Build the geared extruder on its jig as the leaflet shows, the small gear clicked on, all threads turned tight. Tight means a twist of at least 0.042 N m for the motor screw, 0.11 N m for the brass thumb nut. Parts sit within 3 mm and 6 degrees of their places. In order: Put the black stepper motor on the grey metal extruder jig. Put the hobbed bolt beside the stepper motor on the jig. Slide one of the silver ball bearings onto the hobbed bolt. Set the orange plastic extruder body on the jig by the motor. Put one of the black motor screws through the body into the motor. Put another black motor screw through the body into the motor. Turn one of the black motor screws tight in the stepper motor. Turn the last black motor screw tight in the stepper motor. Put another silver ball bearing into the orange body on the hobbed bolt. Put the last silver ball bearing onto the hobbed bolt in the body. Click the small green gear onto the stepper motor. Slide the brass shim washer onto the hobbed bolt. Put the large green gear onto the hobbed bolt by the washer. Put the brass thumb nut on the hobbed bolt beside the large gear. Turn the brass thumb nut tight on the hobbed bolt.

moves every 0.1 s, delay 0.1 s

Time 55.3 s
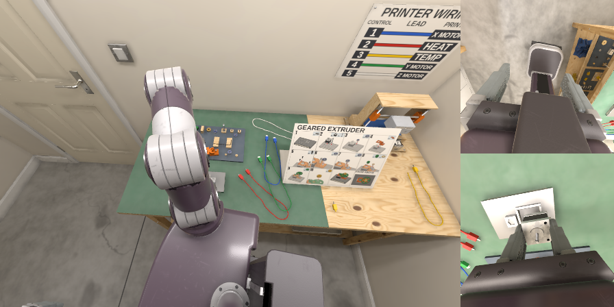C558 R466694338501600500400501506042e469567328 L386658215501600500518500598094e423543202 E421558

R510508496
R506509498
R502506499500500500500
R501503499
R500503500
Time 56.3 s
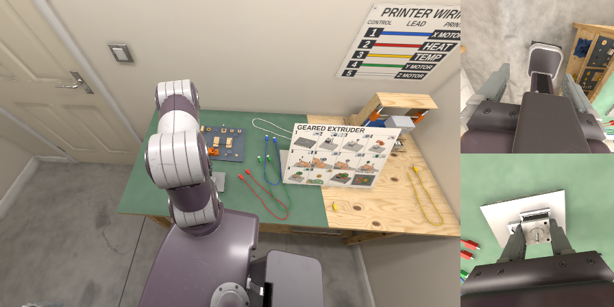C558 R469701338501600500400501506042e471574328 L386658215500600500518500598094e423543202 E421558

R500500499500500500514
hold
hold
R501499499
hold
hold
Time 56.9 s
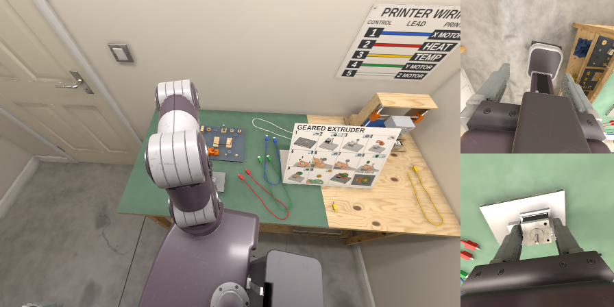C558 R469701338501600500400501506056e471574328 L386658215500600500518500598094e423543202 E421558

hold
R500491499
R500481499
R501472500
R502465503
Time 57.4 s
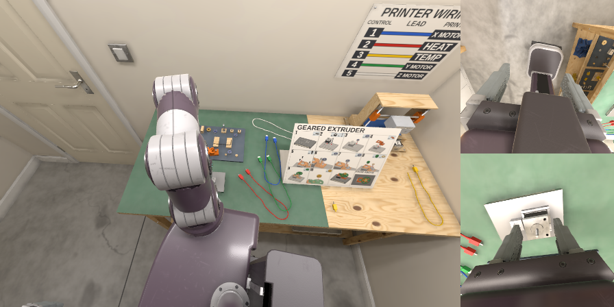C558 R469694338501600500400501506056e471567328 L386658215501600500518500598094e423543202 E421558

R505466517500497500500
R510472533499492500500e507474526 Le500501500
R513480546499486500500e511485522 Le501500500
R515484555500480500500
R517487557500476500500
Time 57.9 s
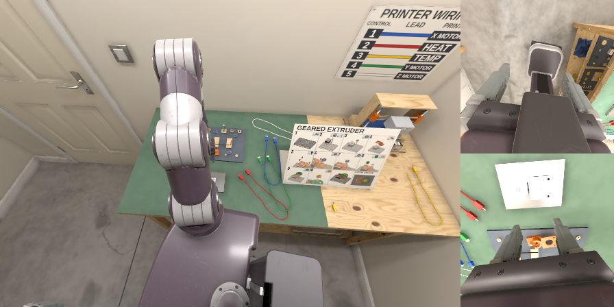C558 R473681358500600500401500485056e476556337 L386659215501600500518500598094e423545202 E421558

R518490557500473499500
R519493557500470499500
R520497557501470500500
R519502558501472500500
R518506557501474499500
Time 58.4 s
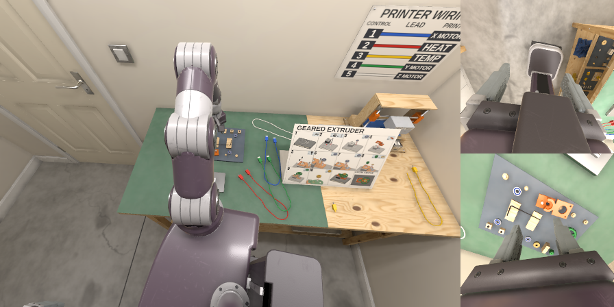C558 R482679391500600499424499435056e483566348 L386659215500600500518500598094e423544202 E421558

R516510552501480499500
R513513545501486500500
R510516534502491500500
R507517522502495500500
R504515512
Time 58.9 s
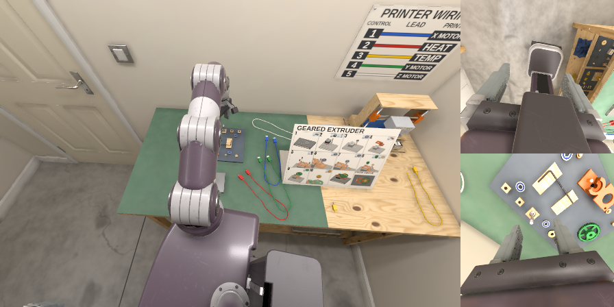C558 R488687412500600499443499418056e486586357 L386659214500600500518500598094e423544201 E421558

R501511504501499499500
R500506501
hold
hold
hold
R500505499501504501463
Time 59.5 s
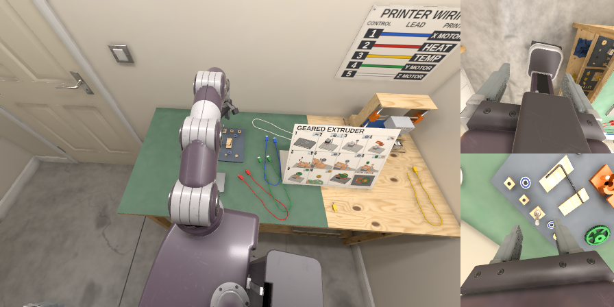C558 R488690414500600500443500418056e486590359 L386659214500600500518500598094e423544202 E421558

R500512499501507501500
R500517500500505500500
R500517500500502500500
R500513499
R501508499
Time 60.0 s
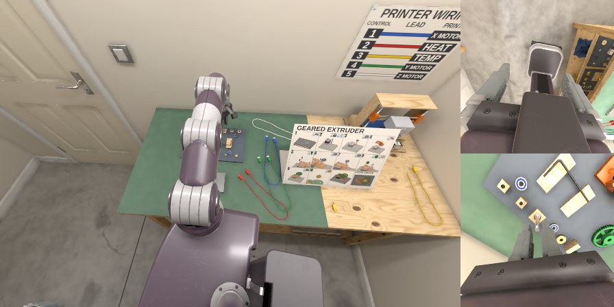C558 R488698414500600500438500422019e486597360 L386659214500600500518500598094e423544201 E421558

hold
hold
hold
hold
R500499499500500500481
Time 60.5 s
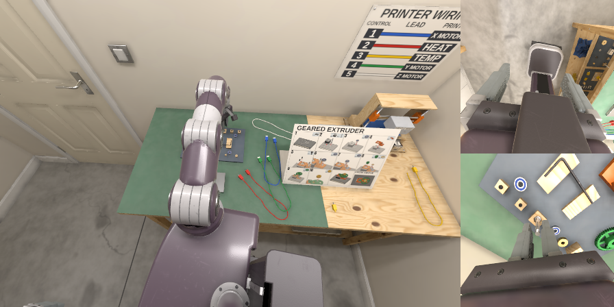C558 R488699414500600500438500422019e486597360 L386659214500600500518500598094e423544202 E421558

hold
hold
hold
hold
hold
R500490498
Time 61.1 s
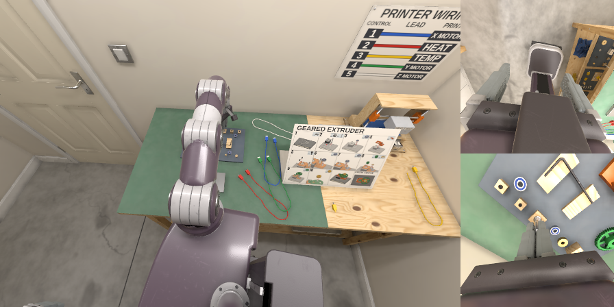C558 R488699414500600500438500422007e486598360 L386659214500600500518500598094e423544202 E421558

R500481496
R499473484
R497470470
R495472455
R493477444
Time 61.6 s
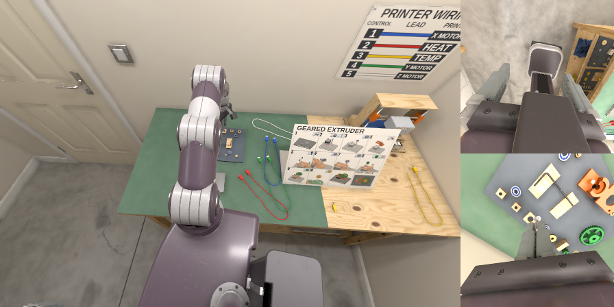C558 R487686402500600501438501422007e485577353 L386659214501600500518500598094e423544201 E421558

R492482439499499501500
R492486438499498501500
R492488438498497500500
R491489437498497500500
R490493437499497501500
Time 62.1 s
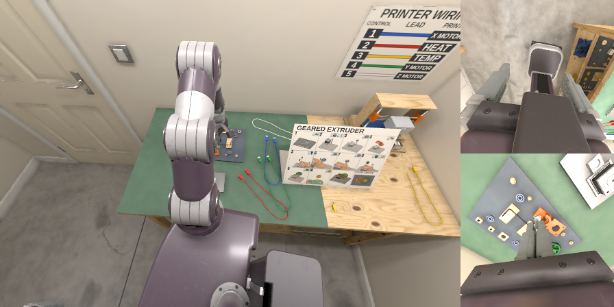C558 R483679369500600501441501420007e483558338 L386659215500600500518500598094e423544202 E421558

R490498437499497501500
R491504443499497500500
R493508451499498500500
R494512462499499501500e497508487 Le499500500
R496515474499499501500
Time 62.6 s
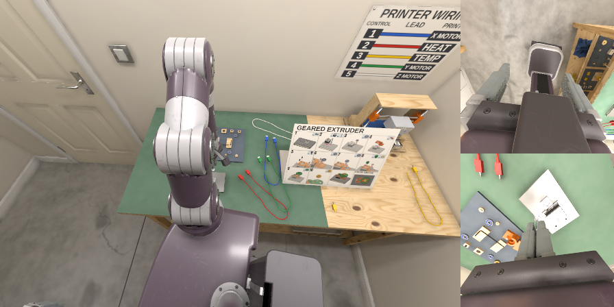C558 R480681341500600501444501417007e481555330 L386659215500600500518500598094e423544202 E421558

R498513484
R500509493
hold
hold
R500499499
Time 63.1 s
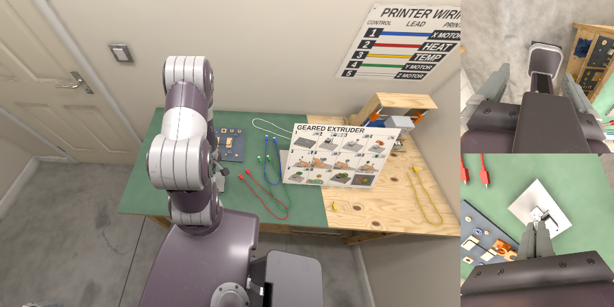C558 R479686337499600500445500417007e480559326 L386658215500600500518500598094e423544202 E421558

hold
R500501499
R501506500500503500500
R501512501500506499500
R501513500
